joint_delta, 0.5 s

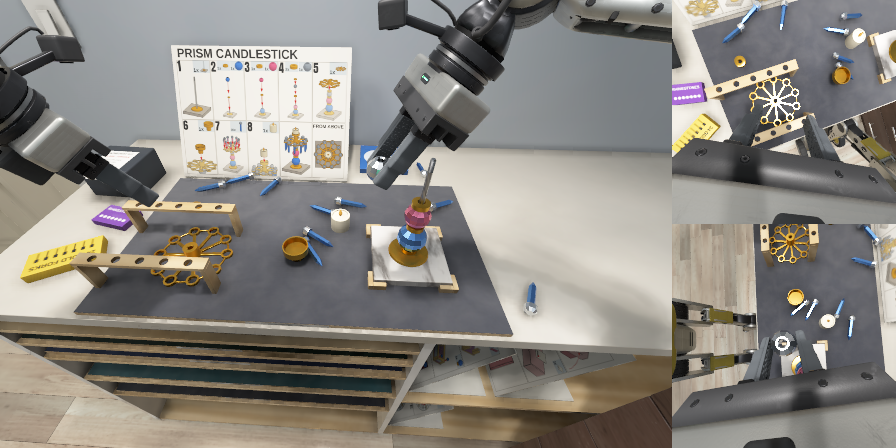R joints 113 36 -99 98 -52 68 -41, 426 -35 220, -7 50 -86, 99 15 1, 33. L joints 138 80 -123 122 -80 74 10, 407 295 191, 36 -22 -91, -52 -85 0, 58. Torso joints 335. Base. Head 3 44. Camera 122 5 412, 72 4 -69, 6 -100 0

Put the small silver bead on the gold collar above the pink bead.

R529583485461508553483491 L500500500501499500500500 B500500500 E500500
